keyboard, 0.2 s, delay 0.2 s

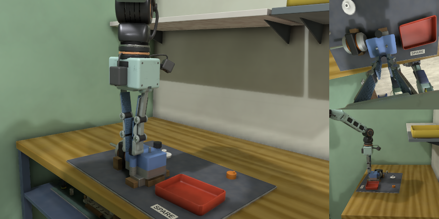R -62 192 599, 0 100 0, 73 0 -68, 17. Base. Camera 288, 1 19 98, 100 -3 0

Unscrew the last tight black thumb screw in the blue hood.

> x6
